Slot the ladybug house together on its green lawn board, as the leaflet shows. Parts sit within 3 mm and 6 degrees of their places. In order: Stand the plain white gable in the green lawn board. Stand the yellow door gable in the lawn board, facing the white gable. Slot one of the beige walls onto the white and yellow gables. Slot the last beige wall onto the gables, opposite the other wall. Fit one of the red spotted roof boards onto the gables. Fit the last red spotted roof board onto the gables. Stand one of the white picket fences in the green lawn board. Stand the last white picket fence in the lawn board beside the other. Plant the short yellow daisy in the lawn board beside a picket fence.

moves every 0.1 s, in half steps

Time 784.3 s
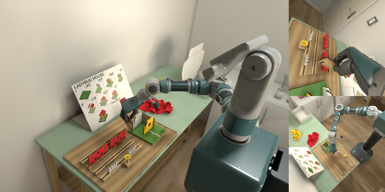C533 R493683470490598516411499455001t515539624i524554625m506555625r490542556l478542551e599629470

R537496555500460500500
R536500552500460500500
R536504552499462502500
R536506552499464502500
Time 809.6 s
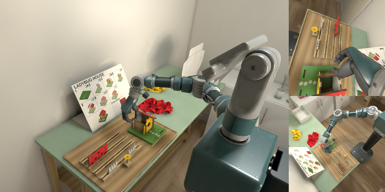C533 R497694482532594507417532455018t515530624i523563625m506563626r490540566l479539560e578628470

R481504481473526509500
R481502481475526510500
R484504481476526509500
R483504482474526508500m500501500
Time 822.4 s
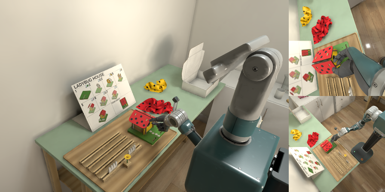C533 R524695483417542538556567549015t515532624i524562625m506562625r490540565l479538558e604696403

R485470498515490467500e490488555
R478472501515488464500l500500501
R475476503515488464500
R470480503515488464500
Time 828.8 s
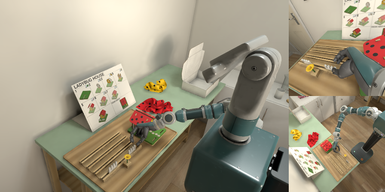C533 R503712456458570442419500559021t515529624i524564625m506565625r490540566l478539560e618649458

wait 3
R498498496
hold
hold
R495512485
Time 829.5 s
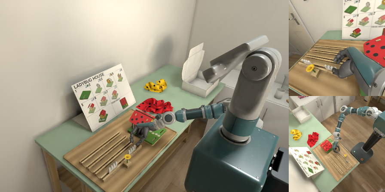C533 R502712456459570442419501559021t515529624i524564625m506565625r490540566l478539560e618649458

R491524476501500498500t500501500
R488526474t501505499i500498500m500497499
R487520478t500502500m500497500
R490518482t501503500i500499500m500498500
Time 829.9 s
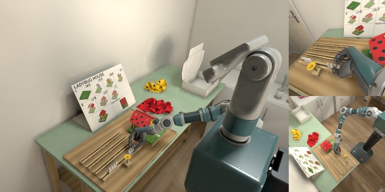C533 R500717452459571442419501559016t515532624i524563625m506563625r490540566l478539560e616652458

R492514483t501508498i499497499m500497499r500500498l501501498
R494508487t500501500i500499500m500499500r500500501l501500500
Rt500498500m500501500r500500501
Rm500501501l500500501
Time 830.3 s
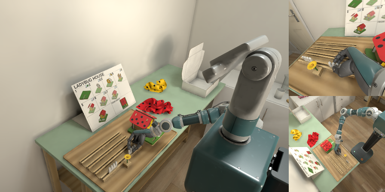C533 R499719450459571442419501559012t515535624i524562625m506561625r490540566l479539559e614654457

Rt500500501i500499500m500498500
Rt500503500i500496500m500495500
Rt500504500i500496500m500495500
Rt500504500i500496500m500495500
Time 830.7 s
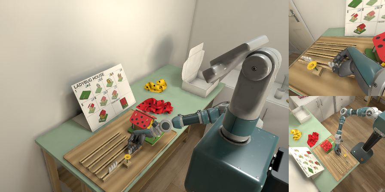C533 R499719450459571442419501559008t515535624i524559625m506558625r490540566l479539559e614654457

Rt500503500i500495500m500495500
Rt500503500i500495500m500495500
Rt500499500i500495500m500500499
Rt500503499i500499499m500498499
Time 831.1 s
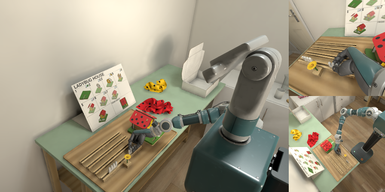C533 R499719450459571442419501559004t515536625i524554626m507555626r490540566l479539559e614654457

Rt501510497i499497499m499495498r500500498l500500499
Rt501517494i498495498m499492497r500500497l500500497
Rt502518493i498493497m499492496l501500497
Ri498492497m500491496r500500497
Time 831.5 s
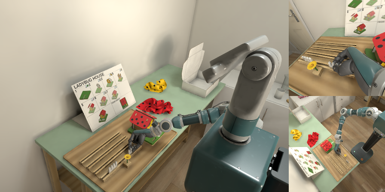C533 R499719450459571442419501559001t515538624i524554626m506554626r490540564l479539557e614654457

Rt502516494m500491495r500500497l501501498
Rl500500498
Rt501516494r500500497l500500498
R500496496l500500498
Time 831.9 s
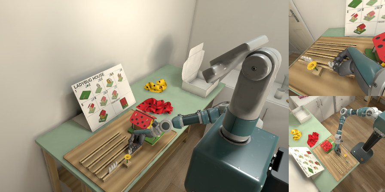C533 R499719450459571442419501559001t516538624i523554625m507554625r490540560l479539554e614654457

R505480496r500500497l500501498
R513460498
R526448504502500501500
R540448511503500502500m498491496r500501498l500501498
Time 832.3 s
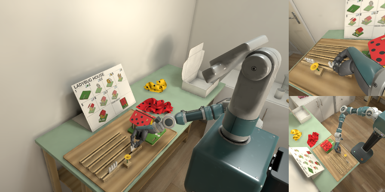C533 R503711452459571443419500559001t515538624i523554625m507554625r490540558l479540553e618649458

R558452524505498503500
R570458535507498504500
R579470548507498504500r499502499
R581480556507498504500
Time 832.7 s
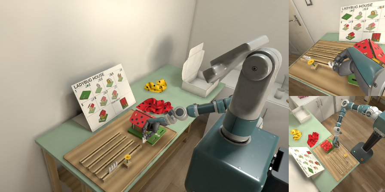C533 R518704461457573446419495558001t515538624i523554626m506553625r490542556l478541551e630638457

R580490561509498505500
R577498566507498507500
R574506571507498507500e531516472
R570514573509498505500e525542466
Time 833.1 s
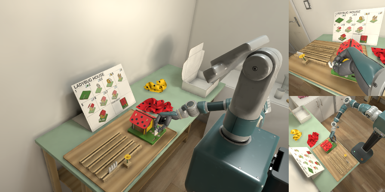C533 R534704476455574450418489556001t515538624i523554626m506553625r490543556l478541551e639635452

R561526570507500504500
R547532566505500503500
R526536558505500503500
R511538547
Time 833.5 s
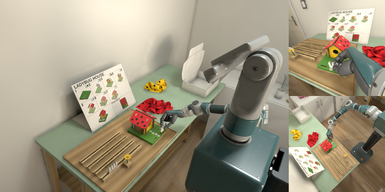C533 R543711490453574452419484556001t515538624i523554626m506553625r490543556l478541551e639646448

R503524525
R500508507503500499500
R499498497
hold
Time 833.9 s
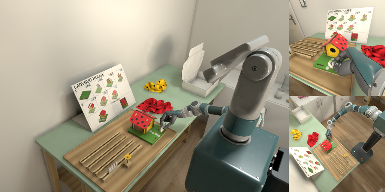C533 R543714492453575453418484556001t515538624i523554626m506553625r490543556l478541551e636650448

R499498497500500500500
hold
R499500497t500515494i498491496l500501500
R498506499501498503500
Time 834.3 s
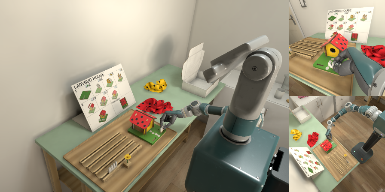C533 R543714492453575453418484555001t515538624i523554625m506553625r490543556l478542551e636650448

R496510500
R497512498501498503500
R498510499496498502500i499493497
R502510501487500502500
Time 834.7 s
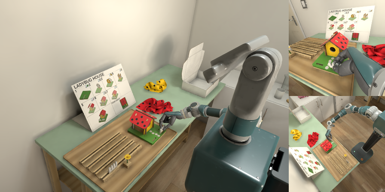C533 R542716493452572450418483554001t515538624i523554625m506553625r490543556l478542551e633654447

R500508500487500502500
R501506498493500500500
hold
hold
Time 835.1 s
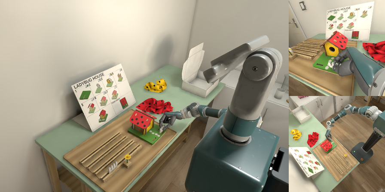C533 R542717493452570447418485555001t515538624i524554625m506553625r490543556l478542551e631656448

R500508496t501523491i497488495m499488493
R499514497t502525489i497487494m499486492
R499516497t502526489
R500518496499500497500i497486494
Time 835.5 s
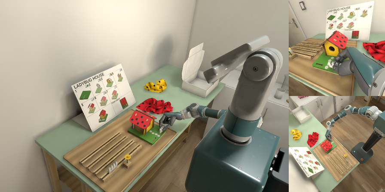C533 R542718493451569447418485555000t516539624i524554625m507553625r490543556l478542551e630657447

R500520496t500525489
R500520496
R501518494
R501516494
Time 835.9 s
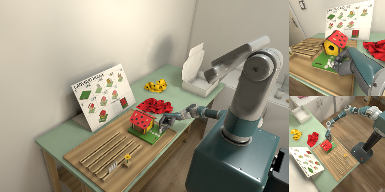C533 R542719494452569447418485555000t517539624i524555625m507553625r490543556l478542551e629658447

R501516494499498497500
hold
hold
R501510494t498518493i498489496m498490495
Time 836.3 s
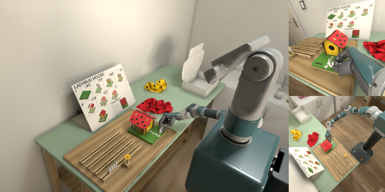C533 R542719494452569446418486555000t517539624i524555625m507553625r490543556l478542551e629658448

R501506494t499506498i499496499m499496499
R500504493t500499500i500501500m500501500
R500500493t500499500
Rt500498500i500502499m501501499
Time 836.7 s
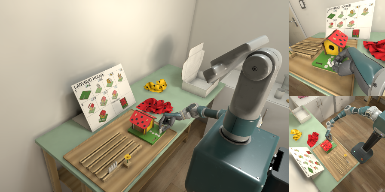C533 R542719493453570446417487555004t518538624i524557626m507555625r490543556l478542551e629657448

Rt500498500i500502500m500502500
Rt499495500i500504500m500506500r500499501l500499501
Rm500507500r500497503l500500503
Rt498497500m499505500r500498506l500499504
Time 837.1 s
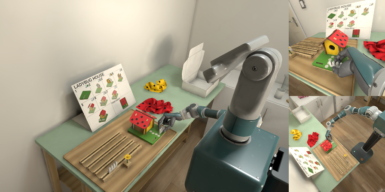C533 R542719493453570446417487555013t517533624i524561626m507561625r490541558l478542553e630657448

Rm499502500r500499504l501498506
Rm499500500r500500503l501498503
Rr500500502l500500502
R501498498r500500502l500500502
Rr500500502
Rr500500502
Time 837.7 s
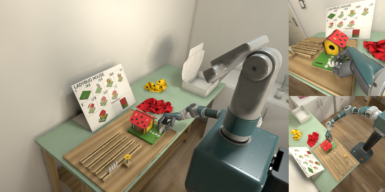C533 R542719493453570446417487555014t516533624i524561626m506562625r490540564l478540559e630657448

R502498497r500500502
Rr500500502
Rl501499501
R502488497502506504500
R505472496505512510500
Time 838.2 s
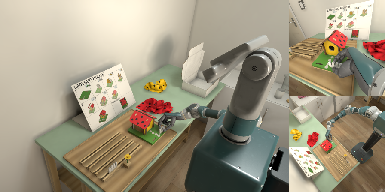C533 R542718493450569448419485557014t516533624i524561626m506562625r490540566l479539560e631657447

R505456489509516512500
R499452478510514511500e543494468
R487452464510510503500t499499500i500501500e540486473
R473454448508506495500e536464491
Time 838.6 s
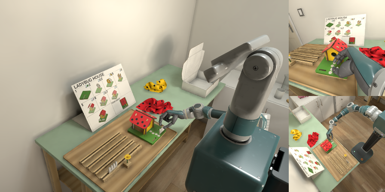C533 R541708489443570458426477563015t515532624i524562626m506562625r490540566l479539560e640654441

R453458434509502489500m500501500e526436518
R437466422510500483500
R447476433508500486500
R472486464504500493500e495480511
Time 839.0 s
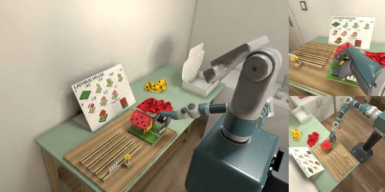C533 R530702475450578462424480561016t515532624i524562626m506563625r490540566l479539560e642637449

Re503530483
Re508550472
R504502498e506556466
Re504560463
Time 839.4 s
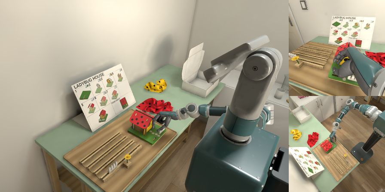C533 R530702475450578462424481562016t515532624i524562626m506563625r490540566l479539560e643645445

Re499566460
Re494572456
R489496487502500497500t500499500i500501500e490552470
R462492455506500490500e488504509
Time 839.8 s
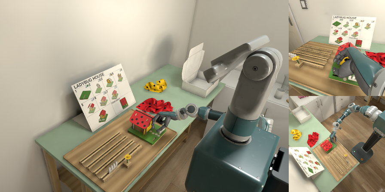C533 R529702473451579463423481562017t515531624i524563626m506563625r490540566l479539560e642657437

R434488427509500482500t500498500m500501500e479488531
R423488415512500480500e458524519
R420492416512502480500i500501500m500501500
R420496416511502481500
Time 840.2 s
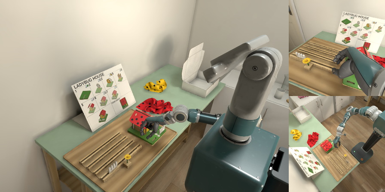C533 R513700456463588469421488560019t515530624i524563626m506564625r490540566l479539560e633663440

R421498419512502480500
R421502419512500480500
R419504418512500480500
R421510419511500478500
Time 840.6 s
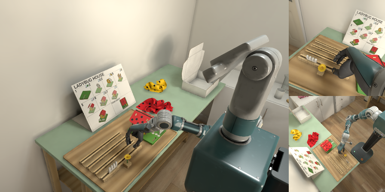C533 R496701440477595477420495559019t515530624i524564626m506564625r490540566l479539560e610678438

R421514422510500480500
R429520429510500483500
R439526435509500485500
R451532446506500490500
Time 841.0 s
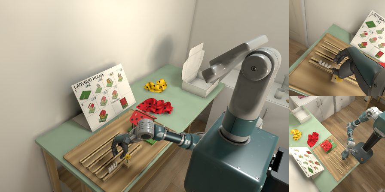C533 R482706426489598484419501559020t515530624i524564626m506564625r490540566l479539560e587686432

R462530458504500493500
R481518477
hold
hold
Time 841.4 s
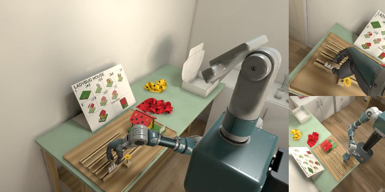C533 R478710422491598485420501559020t515530624i524564626m506564625r490540566l479539560e581688428

hold
R496522495
R494542491501500503500t500502500i500498500m500498500
R495546490t501503499i499497499m500498499
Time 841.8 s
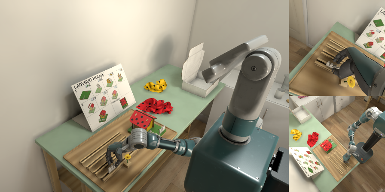C533 R478715421490598485419501559018t515530624i524563626m506563625r490540566l479539560e582688427

R497536493t500501500i500498500m500498500
R498520496t501503499i499498499m500498499
R499508497t501509498i499495499m500496499r500500497l500500498
R499500497t500499501i500501500m500500501r500500501l500501500
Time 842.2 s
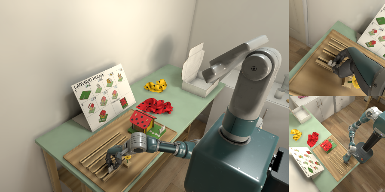C533 R477719421490598485420500559008t516536623i523559624m506560624r490540565l479539559e583689425

R499498497500498500500t500499500i501500500m500500501r500501500l500501500
Rt500503499i500498499m500497499r500501499l500500499
R501500498500500500500t500502501i500497501m500495500r500500501l500499500
Rr500499501
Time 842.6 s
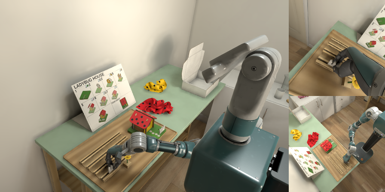C533 R477719421490598485419501559006t515536623i523558625m506557625r490540565l478539559e583689425

Rt499500502i500498501m500497501
Rt500503500i500494500m500495500
Rt500505500i500494500m500495500
Rt500502500m500499500
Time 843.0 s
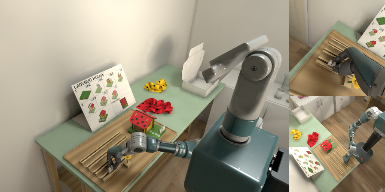C533 R477719421490598485419500559003t515536625i524554626m507554626r490540566l478539559e583689425

Rt501509497i499498498m499497498r500500499
Rt501516494i498495497m499494496r500500497l501501498
Rt502519492i498493496m499492495l501501497
Rt502517493r500500497
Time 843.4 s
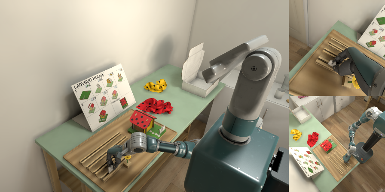C533 R477719421490598485419501559001t515539624i523555625m506554625r490540564l479539557e583689425

Ri498491497m500491496r500500497l501500498
Rr500500497l501500498
Rt501516494r500500497l500500498
R501494498
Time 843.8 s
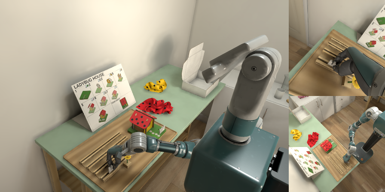C533 R477719421490598485419501559001t515538624i523554626m507554625r490540560l479540554e583689425

R502476501i499491496r500501497l500500498
R503454507502500501500
R508438517
R519434530503498502500t501517494i498492497m498491495r500501498l500501498
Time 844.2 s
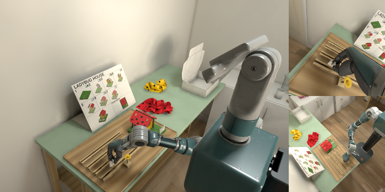C533 R478709424489598486419499559001t515538624i524554625m507554626r490541558l479540553e582688428

R535436547505498503500
R551446559505498503500e547472550
R563460569505498503500r499501499l500501499e569466552
R574472575508498502500
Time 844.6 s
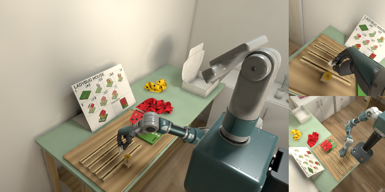C533 R490699438487599490418495557001t515538624i524554625m506554625r490542556l478541551e591682437

R578486576508498502500
R581496575507498504500
R582506573507498504500
R582514573508498502500
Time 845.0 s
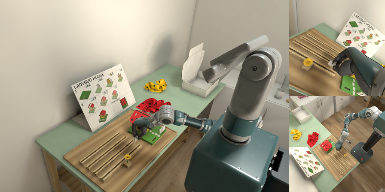C533 R507699454484599494418490556001t515538624i524554625m506554625r490542556l478541551e613673443

R581522571508498502500
R579528569507498504500
R575536562505498503500
R565542554506500501500
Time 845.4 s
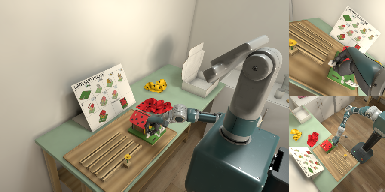C533 R523706469482598498417486554001t515538624i523554625m506554625r490542556l478541551e632659444

R552546541506500501500
R540546527
R522530514
R508510502
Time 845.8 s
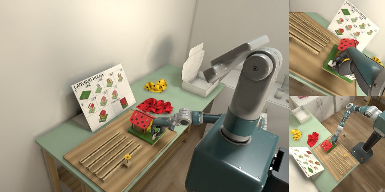C533 R530714475481598500417484554001t515538624i523554625m506554625r490542556l478541551e638655442

R501500498
hold
R499500497
R497506498498500496500
R494512499494500491500
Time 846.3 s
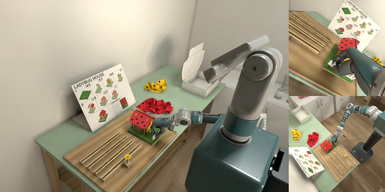C533 R530715475483599499417487554001t515538624i523554625m506554625r490542556l478541551e638655443

R495512497
R498510496497500498500
R501510498492498502500
R501508503485498502500
